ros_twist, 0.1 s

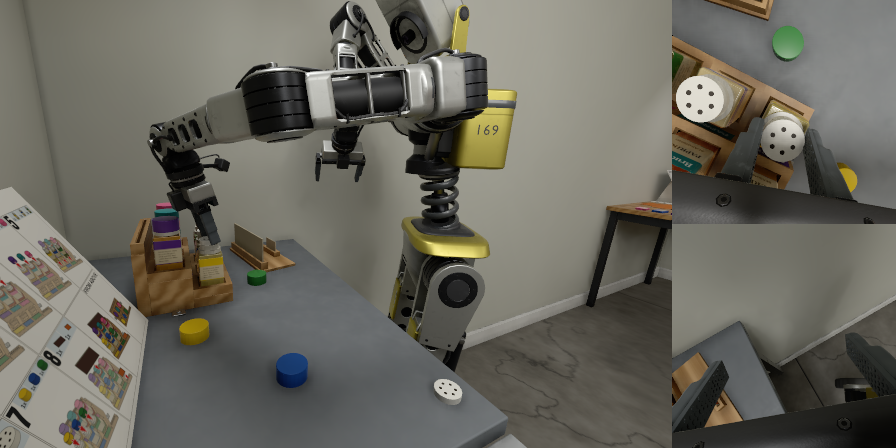R 254 -164 253, 12 -64 -76, -98 -19 0, 110. L 513 151 145, -20 -19 -96, -70 71 0, 38. Base. Camera 219 773 344, 3 -97 -25, -100 -5 4

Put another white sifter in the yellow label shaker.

right_twist: {linear: {x: 0.000, y: 0.000, z: 0.000}, angular: {x: 0.00, y: 0.00, z: 0.00}}
right_gripper: {position: 0.110}
left_twist: {linear: {x: 0.001, y: -0.001, z: -0.052}, angular: {x: -0.04, y: -0.01, z: 0.00}}
left_gripper: {position: 0.000}
cmd_vel: {linear: {x: 0.000, y: 0.000}, angular: {z: 0.00}}
